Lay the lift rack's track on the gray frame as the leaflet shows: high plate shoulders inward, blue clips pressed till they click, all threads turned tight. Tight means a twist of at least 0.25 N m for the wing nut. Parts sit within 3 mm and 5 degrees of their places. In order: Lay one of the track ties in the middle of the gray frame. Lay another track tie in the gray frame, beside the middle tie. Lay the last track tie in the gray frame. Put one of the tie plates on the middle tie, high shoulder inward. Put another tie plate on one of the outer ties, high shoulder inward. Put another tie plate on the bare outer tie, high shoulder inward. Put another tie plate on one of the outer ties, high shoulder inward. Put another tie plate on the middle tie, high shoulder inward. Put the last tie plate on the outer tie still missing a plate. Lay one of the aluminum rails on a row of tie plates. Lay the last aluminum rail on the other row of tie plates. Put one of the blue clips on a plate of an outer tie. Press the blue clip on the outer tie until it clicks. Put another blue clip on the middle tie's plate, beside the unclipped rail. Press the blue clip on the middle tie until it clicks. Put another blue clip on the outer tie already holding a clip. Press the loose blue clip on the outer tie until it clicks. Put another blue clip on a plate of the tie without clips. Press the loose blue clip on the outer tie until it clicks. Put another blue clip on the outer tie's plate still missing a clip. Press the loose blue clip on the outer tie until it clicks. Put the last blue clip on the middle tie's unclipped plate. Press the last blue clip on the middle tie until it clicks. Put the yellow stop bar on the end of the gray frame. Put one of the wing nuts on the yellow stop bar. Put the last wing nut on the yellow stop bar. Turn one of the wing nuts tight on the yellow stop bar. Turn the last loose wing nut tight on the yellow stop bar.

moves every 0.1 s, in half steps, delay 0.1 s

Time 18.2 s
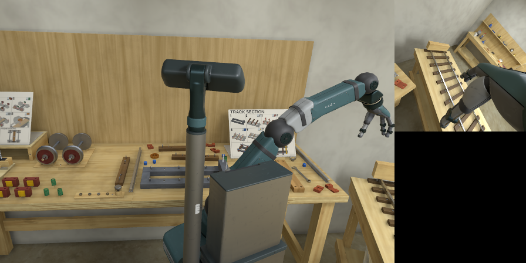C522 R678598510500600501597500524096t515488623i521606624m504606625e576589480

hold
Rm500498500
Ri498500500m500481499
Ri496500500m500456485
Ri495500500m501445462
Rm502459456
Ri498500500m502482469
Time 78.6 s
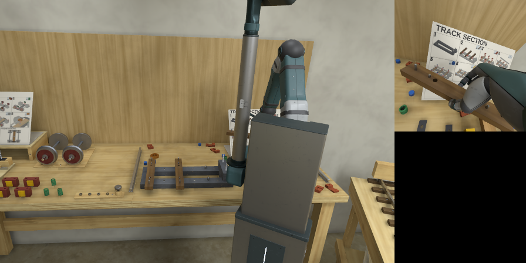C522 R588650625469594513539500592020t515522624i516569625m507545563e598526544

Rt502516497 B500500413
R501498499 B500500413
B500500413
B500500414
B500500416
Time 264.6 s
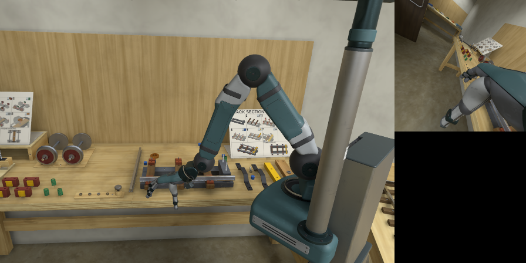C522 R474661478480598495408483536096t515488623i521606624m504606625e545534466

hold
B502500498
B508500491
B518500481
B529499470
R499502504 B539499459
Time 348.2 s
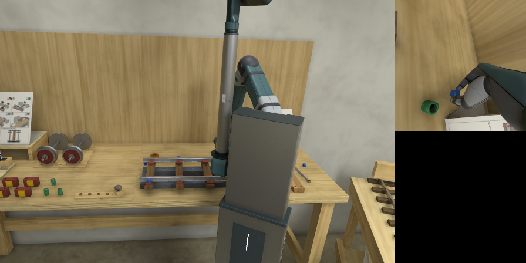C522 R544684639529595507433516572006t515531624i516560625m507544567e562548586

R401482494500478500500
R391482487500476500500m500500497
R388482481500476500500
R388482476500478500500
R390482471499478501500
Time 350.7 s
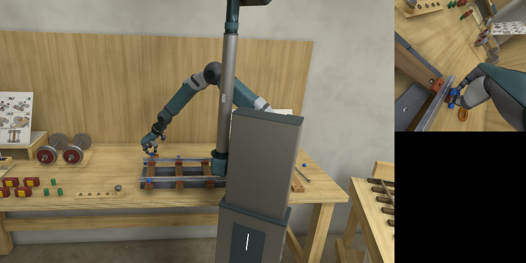C522 R445669596517595525401516506006t516531624i515560625m507545562e522552555

R500510500501504510500
R500510500
R501506501
R501506501
R500510500
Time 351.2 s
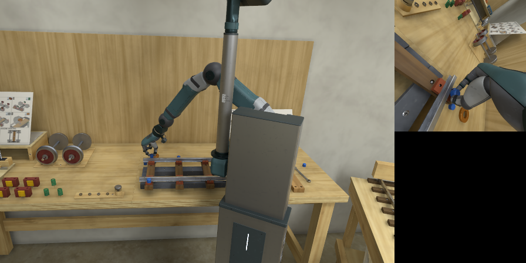C522 R445671596513596526401512508006t516531624i515560625m507545562e522553556

R500512500
R500512500
R501508499
hold
hold
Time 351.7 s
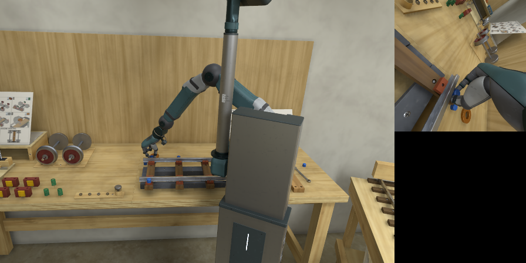C522 R445674596513596526401511508006t516531624i515560625m507545562e521555556

hold
Rt501506498i501494498
R503498500t500499500i500499500
Rt500498500i500502500
Rt500496500i500504500
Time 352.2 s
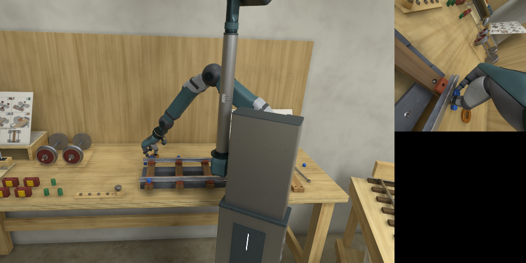C522 R445674596513596526401512508008t515530624i515562626m507545563e521554556

R500492500t500496500
R500484500t500504500i500499500m499498512
R500480500t500506499i500493498m499498511
R499482501t500511498i501488497m500499506
R499488501t500501500i500498500m500501503
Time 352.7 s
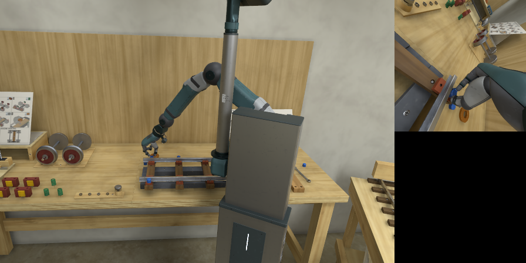C522 R445671595513596526401512508004t515532624i516560625m506543572e522553556

R500496503t500503499i500498499m500501500
Rt500498501i500503501m500500502
Rt500503499i500497499m500500499
Rt500501501i500500501m500500501
Rt500502501i500499501
Rt500501501
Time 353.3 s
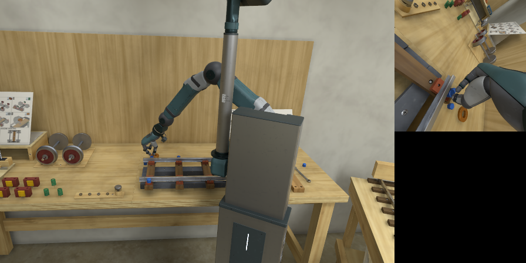C522 R445670596513596526401512508000t515536624i516557625m506544573e522552555

Rt500503501i500497501
Rt499504500i500496500
Rt500505500i501495500
Rt500502499
Rt501506498i501494498m500500499
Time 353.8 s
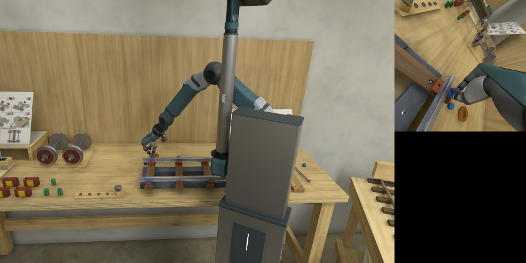C522 R445670596513596526401512508000t515540625i517553626m506544574e522552555

Rt501511496i502488495m500500497
R500502500i502490496
R500504500t500504499i500497499m500500497
R500508500m500500497
R500512500t500503499i500497499m500500497
R501516499500500500500
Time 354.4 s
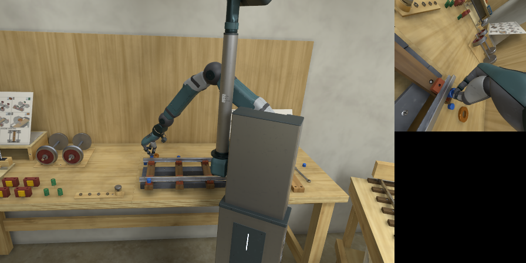C522 R445671596513596526401511508000t515541624i517552625m506544570e522553556

R503522500
R504528499
R506530500t501504499i501499500
R507532499t501504498
R507532499t501509497i501496499
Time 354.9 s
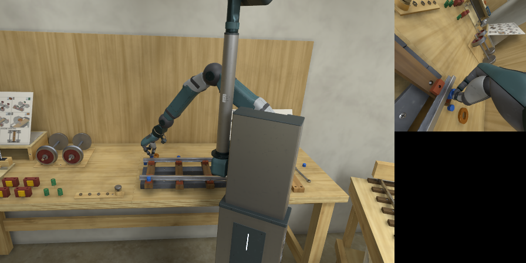C522 R444672596512596526401510508000t515539625i517549624m506544568e521554556

R508530497t502515494i502492496m500500498
R508522497t501514496i501494497m500500497
R508512497t501509498i500498499
R508502497m500500501
R507492499t501508498
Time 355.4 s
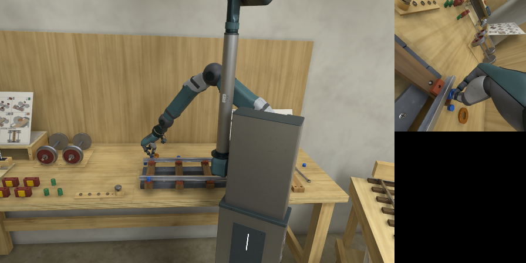C522 R444671596512596526401510508000t515539624i517549624m506544565e521554556

R504484501t501509497i501494498
R501474501t501509497i501492497
R501470499t502510497i502491497m500500499
R500472500t502510496i502490496
R500482500t502511496i502489496m500501498
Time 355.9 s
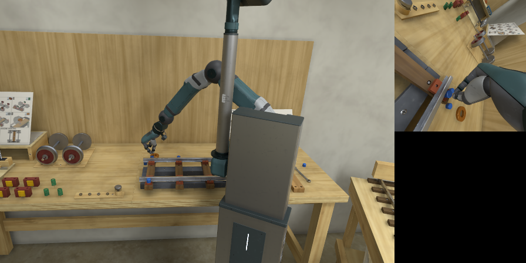C522 R445666596513596526401511508000t514541624i517551625m506544567e523550555

Rt502512496i502488495m500501498
Rt501505498i500495498m500500497
Rt501502499i500498499m500500499
R500502500m500500501
R501510501m500500503
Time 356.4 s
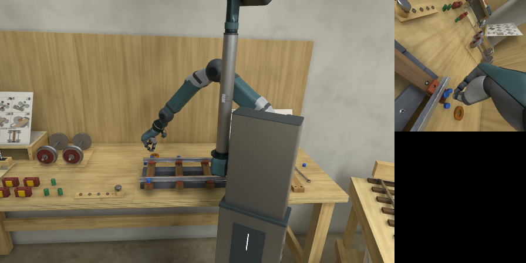C522 R445664596513596526401511508000t515540624i517552625m506544564e524549554

R501520501
R501528501m500499502
R500528500
R501520499m500500501
R501514499i500498499
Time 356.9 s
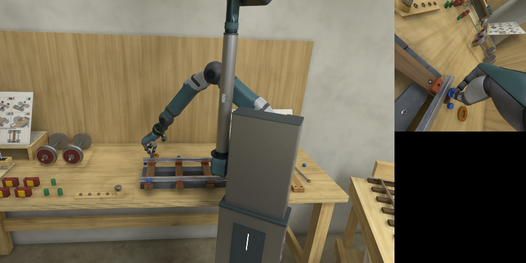C522 R445670596513596526401512508000t515540624i517552625m506544567e522552555

R501514499m500500501
R500518500
R503526500
R504530499t501503499
R507534499
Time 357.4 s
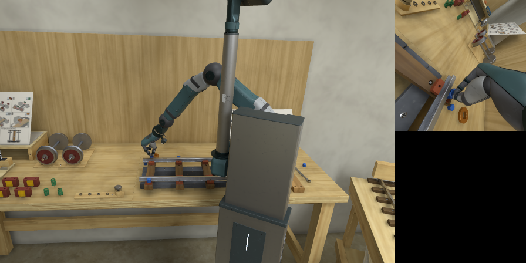C522 R445671596512596526401510508000t515539624i517549624m506544568e521553556

R507538499i501501501
Rt500504498
Rt501508497i501500500
R510524496t501509497i500499500
R510512496t501509498
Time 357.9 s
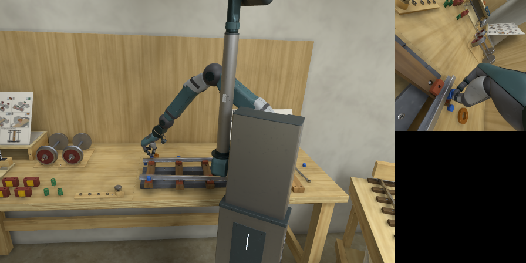C522 R444672596511596527401509508000t514537624i518548624m506544568e521554556

R510502496t501509498
R507492499t502510498i501496499m500500499
R506484500t501510497i501494498m500500498
R501474501t502510497i502491497m500501498
R500470500t502512496i501489496m500501498
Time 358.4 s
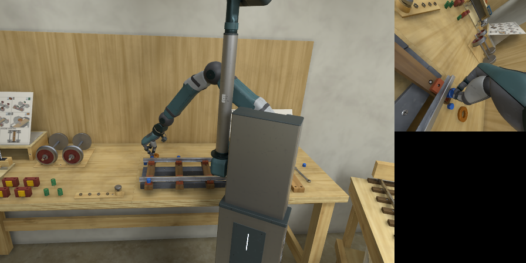C522 R445669596513596526401511508000t514541624i517551625m506544567e522552555

R500472500i501489495m500501498
R501482501t502512495i502489495m500500498
Rt502505498i501496498m500500497
Rt501502499i500499500m500500499
Rm500500502
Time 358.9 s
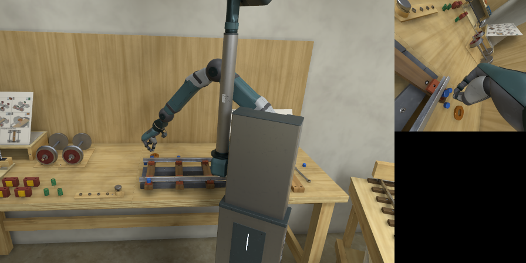C522 R446664596513596526401511508000t514541624i518551625m506545563e524549554

R500502500i500498499m500499503
R501512499m500499503
R500520497m500500502
R499526499m500500502
R500528500
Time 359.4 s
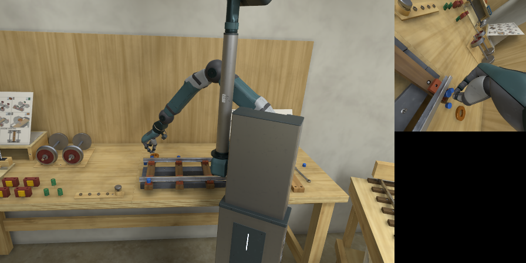C522 R445667596513596526401512508000t514540624i517552625m506544567e523550555

R501522501
R500514500
R500514500
R501520499
R504528499
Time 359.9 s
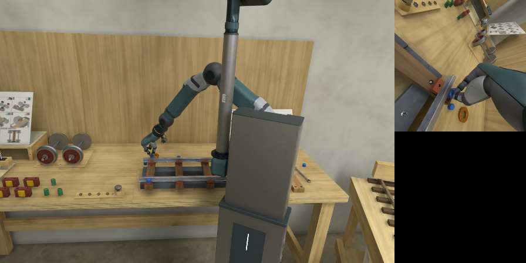C522 R445671596512596526401511508000t514540624i517551625m506544568e522553556

R504534499
R507540499t501503499
R508544497t502506498i501499500
R510542496t502508498i501498500
R511540494
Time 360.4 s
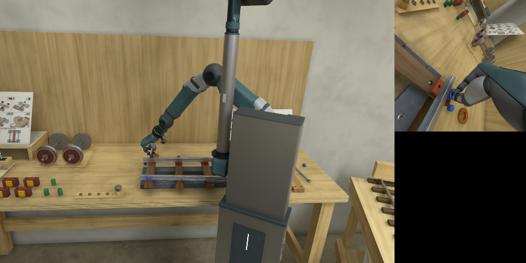C522 R444672597511596527401509508000t514537624i517548624m506544568e521554556

R511528494
R511516494t502510497
R510504496t502510497i501498499
R508492497t502510497i501496498m500500499
R507484499t502511497i501493497
